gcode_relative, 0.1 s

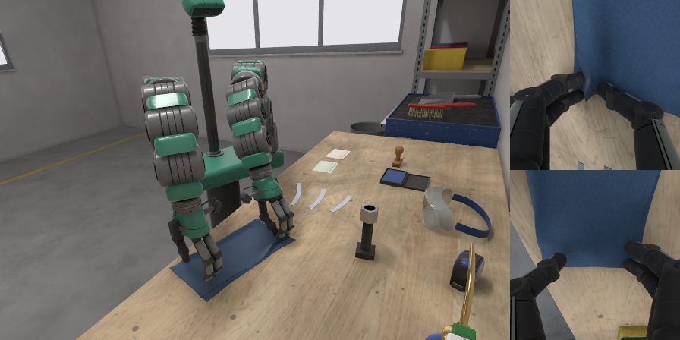R 748 -398 939, 1 0 -100, 95 31 1, 68, tips 0 -43 145, 12 42 147, -12 42 147. L 729 -167 921, 37 4 -93, -91 -17 -37, 12, tips 0 10 145, 12 -19 146, -12 -20 146. Camera 1289 -544 1400, -79 45 -41, 52 85 -6

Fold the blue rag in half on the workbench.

T1 G91 G1 X0.0 Y0.0 Z0.0 A0.0 B0.0 C0.0 S68.0
T2 G91 G1 X0.0 Y0.0 Z0.0 A0.0 B0.0 C0.0 S12.3
T2 M100 (index) 0.0 1.9 0.5
T2 M100 (middle) 0.0 1.5 0.5
